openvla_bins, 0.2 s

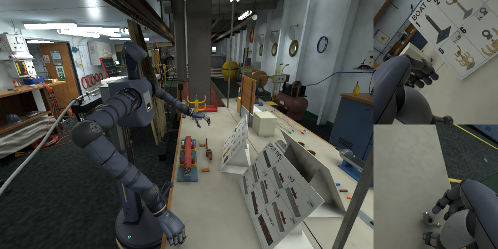R -43 458 713, 3 93 37, 83 19 -53, 17, tips 15 24 124, 15 69 125, 6 44 74, -10 40 66, -21 39 60. L 145 7 1476, 44 82 38, -88 29 38, 63, tips 15 -8 124, 20 -86 125, 4 -86 125, -12 -87 121, -27 -88 110. Base. Camera 708, -3 -93 -37

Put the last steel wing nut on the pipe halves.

128 133 129 128 128 128 46 128 128 128 128 128 128 128 128 128 128 128 128 128 128 128 128 128 128 128 128 128 170 128 128 128 128 128 128 128 128 128 128 128 128 128 128 128 128 128 128
